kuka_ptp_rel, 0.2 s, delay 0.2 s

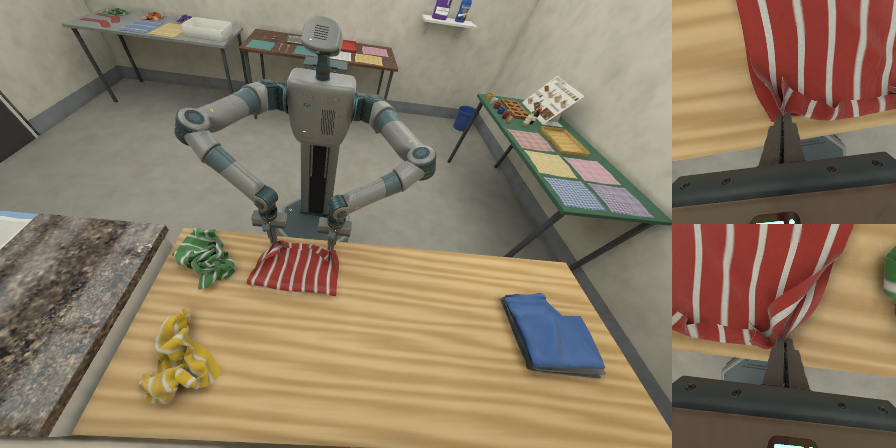R joints 98 26 -120 97 -85 61 -113, 617 -130 841, 0 3 -100, 0 -100 -3, 3. L joints 94 27 -114 96 92 -66 68, 617 120 841, 0 -2 -100, -1 -100 2, 2. Torso joints 698. Base. Camera 1231 85 1752, -63 4 -77, -6 99 11

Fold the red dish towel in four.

R: PTP_REL {A1 2.39, A2 -0.05, A3 -0.27, A4 1.15, A5 -0.22, A6 0.15, A7 1.14}
R: GRIP(5.8)
L: PTP_REL {A1 1.73, A2 0.67, A3 0.75, A4 1.37, A5 -0.37, A6 -0.58, A7 0.84}
L: GRIP(5.4)
SET_torso({t1 3.9})
